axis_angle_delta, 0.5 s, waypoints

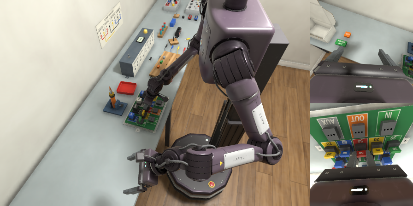R 399 -75 54, 29 -8 -95, 27 96 0, 28. L 396 456 322, 75 2 -66, 4 -100 1, 110. Base. Camera 269 721 1051, 6 -63 -77, -100 -6 -3

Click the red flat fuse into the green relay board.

right position: -0.1 -0.1 -1.6; rotation: 0.53 -0.16 0.83 0.3; gripper: 1.7
left position: -0.1 0.0 0.0
base: 0.0 0.0 0.0
